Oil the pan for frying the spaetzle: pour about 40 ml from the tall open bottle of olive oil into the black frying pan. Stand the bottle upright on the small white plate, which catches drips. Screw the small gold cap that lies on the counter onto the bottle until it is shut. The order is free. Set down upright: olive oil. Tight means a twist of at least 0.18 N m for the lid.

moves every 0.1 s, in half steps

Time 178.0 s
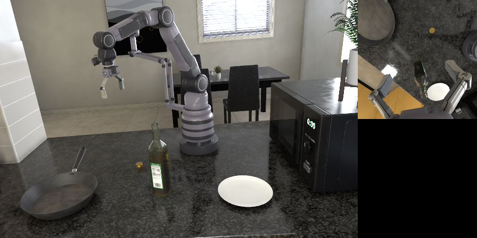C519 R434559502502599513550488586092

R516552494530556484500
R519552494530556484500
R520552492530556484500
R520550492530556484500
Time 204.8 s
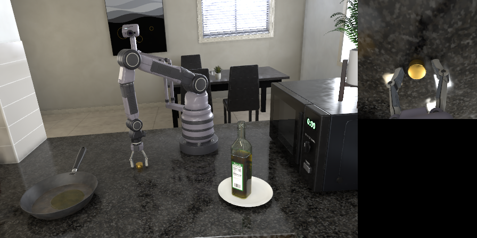C519 R444650534500600500600500502054

R500500500
hold
R500500500500500500460
R500500500500500500460
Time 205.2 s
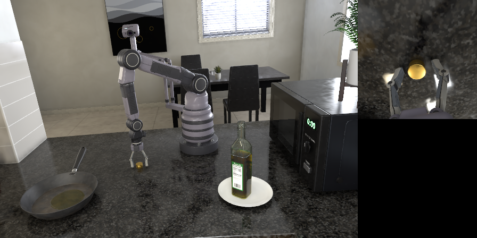C519 R444650534500600500600500502054

R500500500500500500460
R500500500500500500460
R500500500500500500460
R500500500500500500467
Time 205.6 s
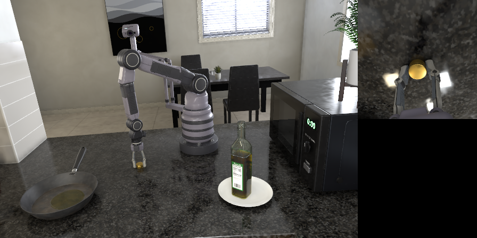C519 R444650534500600500600500502032

hold
hold
hold
hold
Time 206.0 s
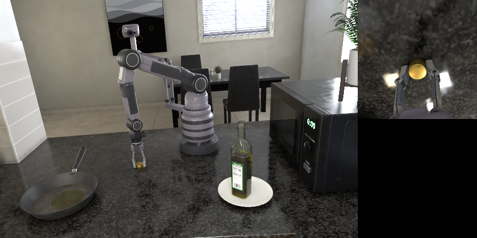C519 R444650534500600500600500502032

R502480496500496500500
R508458488501490498500
R527438473502474496500
R545428458503456495500
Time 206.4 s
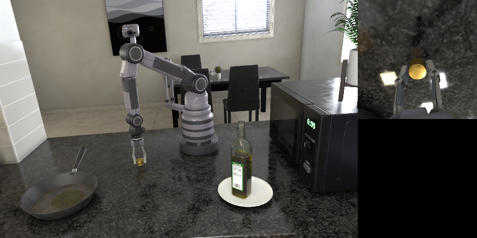C519 R446642531501600501599499512032

R559430448504444493500
R567438446504436493500
R569442445505434494500
R571446446505434494500
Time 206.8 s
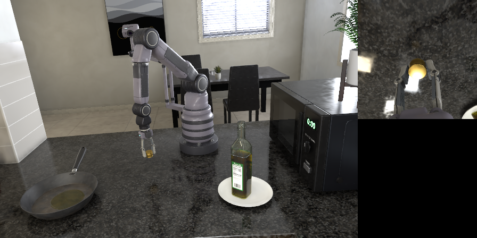C519 R460628519504600505583494555032

R571448450503434495500
R571448450503434495500
R574446449503432495500
R575442447500434496500
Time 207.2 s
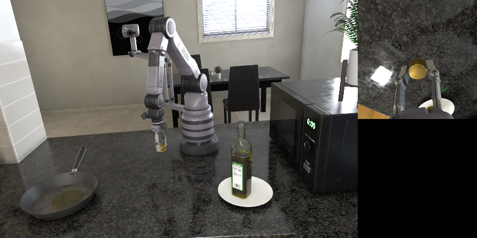C519 R475616508504599510546489588032

R578436445500434496500
R582432442498434495500
R584430443496434494500
R583430445495436493500
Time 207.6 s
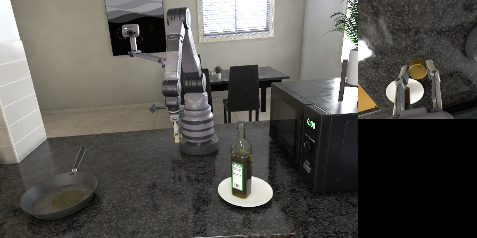C519 R493601496502599510497490599032

R583430445495436493500
R584432447495436493500
R583434449496434494500
R582434451495434496500
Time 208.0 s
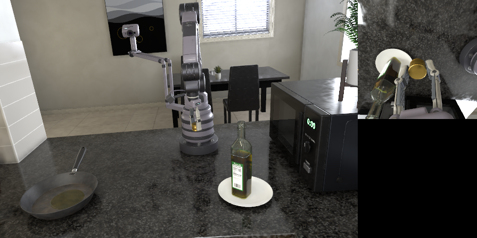C519 R511586484503600508450494586032

R583434454495434497500
R581436457496434498500
R580438459496434500500
R581438457494434499500
